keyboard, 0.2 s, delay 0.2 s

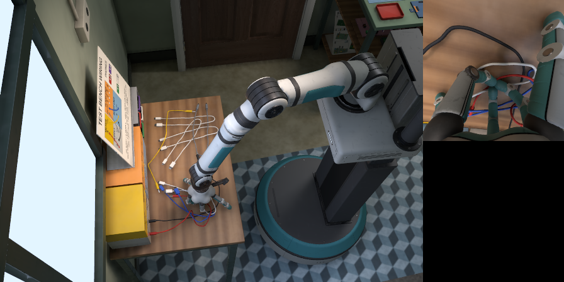R -46 1579 624, -1 100 0, -55 -1 -83, 1, tips 0 -4 134, 108 -35 133, 5 7 134, -8 9 129, -107 -35 134. Base. Camera 2360, 0 87 50, 100 0 0

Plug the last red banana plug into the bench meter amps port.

> x1 index -1 0 1 little 1 0 1
